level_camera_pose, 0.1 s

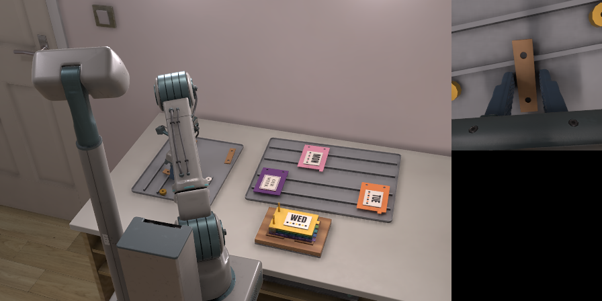R -255 1262 1598, -25 96 11, 44 1 90, 29. Base. Camera 1285, -4 59 80, 100 6 0
R436815649475596511544501590029 B500500500

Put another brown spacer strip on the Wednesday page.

R436816649
